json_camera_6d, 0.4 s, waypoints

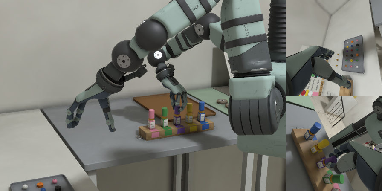R 127 46 1763, -1 96 29, 72 21 -66, 14, tips 13 26 104, 20 52 105, 5 54 105, -8 34 53. L -119 70 1127, 0 96 29, 92 11 -36, 81, tips 13 10 103, 18 -89 104, 3 -89 105, -11 -90 102. Base. Camera 1444, 0 -96 -29
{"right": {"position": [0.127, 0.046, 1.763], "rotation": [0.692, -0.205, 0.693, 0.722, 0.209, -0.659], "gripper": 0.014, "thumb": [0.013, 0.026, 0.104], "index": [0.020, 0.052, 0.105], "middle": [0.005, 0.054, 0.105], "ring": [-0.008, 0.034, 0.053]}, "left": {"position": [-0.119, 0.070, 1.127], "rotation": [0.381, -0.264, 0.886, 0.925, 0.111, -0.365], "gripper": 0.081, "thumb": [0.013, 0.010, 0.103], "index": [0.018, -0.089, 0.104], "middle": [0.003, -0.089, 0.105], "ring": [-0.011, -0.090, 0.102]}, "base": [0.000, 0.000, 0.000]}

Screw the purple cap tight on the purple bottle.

{"right": {"position": [0.127, 0.046, 1.763], "rotation": [0.692, -0.205, 0.693, 0.722, 0.209, -0.659], "gripper": 0.000, "thumb": [0.013, 0.037, 0.100], "index": [0.019, 0.046, 0.103], "middle": [0.005, 0.046, 0.102], "ring": [-0.008, 0.034, 0.050]}, "left": {"position": [-0.118, 0.070, 1.127], "rotation": [0.381, -0.264, 0.886, 0.925, 0.112, -0.364], "gripper": 0.081, "thumb": [0.013, 0.010, 0.103], "index": [0.018, -0.089, 0.104], "middle": [0.003, -0.089, 0.105], "ring": [-0.011, -0.090, 0.102]}, "base": [0.000, 0.000, 0.000]}
